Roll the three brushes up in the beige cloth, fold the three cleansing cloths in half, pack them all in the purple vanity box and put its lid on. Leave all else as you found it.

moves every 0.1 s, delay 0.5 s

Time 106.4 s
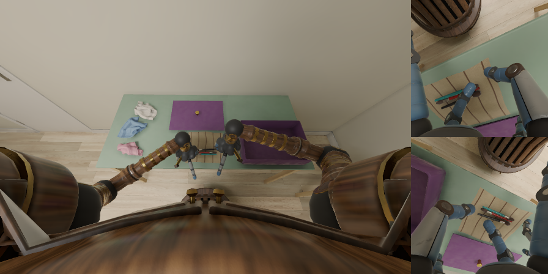C563 R531699327500600500406500535031t500475679i644500660m500525679r354500657e629636293 L470727328500600500406500467031t500526679i646500657m500475678r354500658e388660264 E500562

R494529499 L501507500
R494532498 L501508500
R494534499 L500509500
R494534499 L500509500
R494533498 L500509500
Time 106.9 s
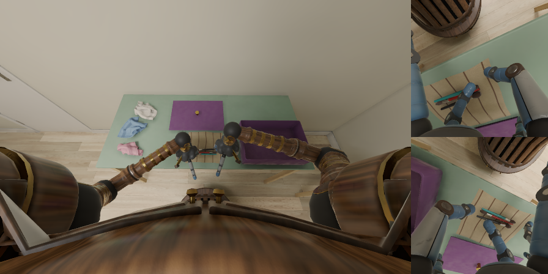C563 R530706327500600500406500535031t500475679i644500660m500525679r354500657e628637293 L470728328500600500406500467031t500526679i646500657m500475678r354500658e388660264 E500562

R495530499 L500509500e504502497
R496527499 L501508500
R497521499 L501507500
R498516499 L500507499
R499512499 L500506499
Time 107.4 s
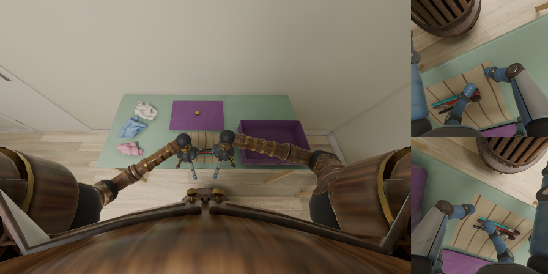C563 R527724327500600500406500535031t500475679i644500660m500525679r354500657e623642291 L471733328500600500406500467031t500526679i646500657m500475678r354500658e389661265 E500562

R499508499 L500506499
R500506499 L500506499
R500506499 L500506499
R499505499 L500505499
R499504499 L500505499
